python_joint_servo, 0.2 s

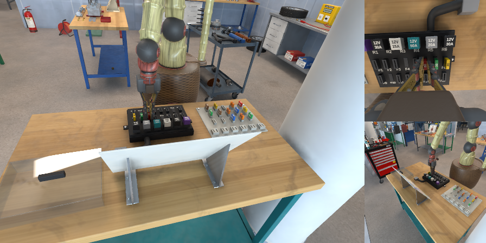R joints 18 5 36 111 0 28 -26, 441 -137 73, 0 0 -100, 13 -99 0, 8. Torso joints 268. Camera 1174 -133 606, -77 16 -61, 13 99 9
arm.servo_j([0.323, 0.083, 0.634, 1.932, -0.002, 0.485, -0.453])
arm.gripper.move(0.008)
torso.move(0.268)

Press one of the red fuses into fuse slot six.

arm.servo_j([0.323, 0.080, 0.635, 1.936, -0.001, 0.482, -0.455])
arm.gripper.move(0.020)
